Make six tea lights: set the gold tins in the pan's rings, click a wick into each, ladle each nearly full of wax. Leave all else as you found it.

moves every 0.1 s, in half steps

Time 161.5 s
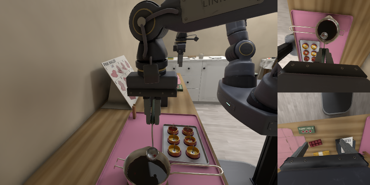C520 R568542477500600500480500402110e636444483 L509554328502600504402501518010e580481296

L469546470497500502500e476534497
L487556487497500502500e481530496
L498558497497500502500e485528495
L501550502497500502500
L502534503
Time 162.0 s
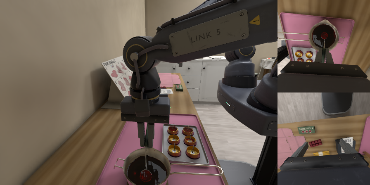C520 R568542477500600500480500402110e636445483 L506569326500600501402500518010e575489295

L504514502
hold
L503492501
L501484502
L501474502
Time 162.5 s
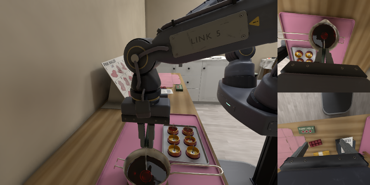C520 R568542477500600500480500402110e636445483 L506568326500600501402500518010e575489295

L503464501
L504462502496500501500
L505466508491500501500
L512474518483500504500
L518480527474500505500
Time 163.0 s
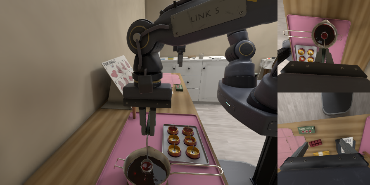C520 R568542477500600500480500402110e636445483 L507560328498600492402500518010e576483298

L519484528470500505500e488474532
L516486525473500506500
L512490518481500503500
L508494512489500502500
hold
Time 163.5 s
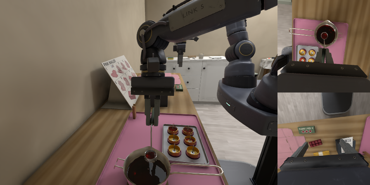C520 R568542477500600500480500402110e636445483 L510558333495596473402500518010e574478305

L503498501498500501500
hold
hold
hold
hold
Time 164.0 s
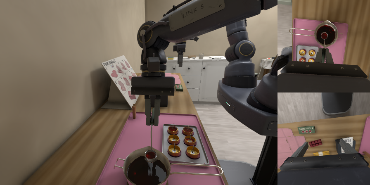C520 R568542477500600500480500402110e636445483 L510558333495596473402500518010e574477306

hold
hold
hold
hold
hold
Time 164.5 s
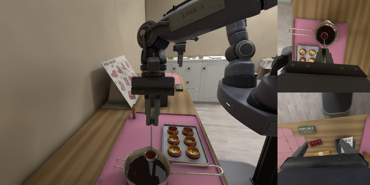C520 R568542477500600500480500402110e636445483 L510558333495596473402500518010e574477306

hold
L509498506
L516498513
L528498525
L539498534502500499500
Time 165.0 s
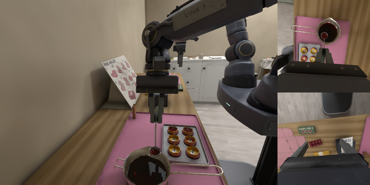C520 R568542477500600500480500402110e636445483 L514558337495596473402500518010e575476306

L550498546
L558500555e503488508
L562506558502500499500
L562510558
L563512559502500499500
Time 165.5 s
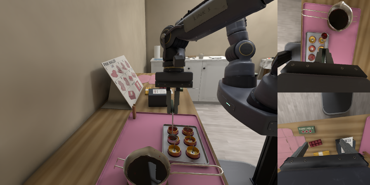C520 R568542477500600500480500402110e636444483 L530559353495596474402500518010e575472309

L563512559
L562510558502500499500e485500517
L562510558503500498500e482504519
L558512553e479504523
L552514547504500499500e479506523
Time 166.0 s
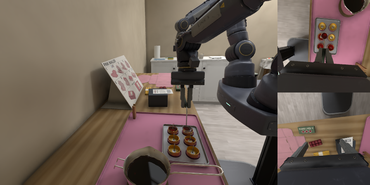C520 R568542477500600500480500402110e636445483 L544562367496597475402500518010e571472315

L535516527511500498500
L517518508519500497500
L504516492526500495500
L500508486527500494500
L498498482532500494500
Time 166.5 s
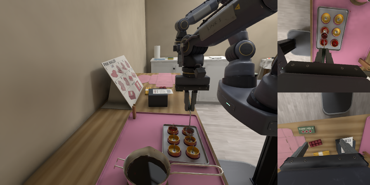C520 R568542477500600500480500402110e636444483 L549567369499600493402501518010e575473308

L497490481534500494500
L497486478534500494500e558520436
L496488476533500492500
L496492476535500491500
L496492476536500493500
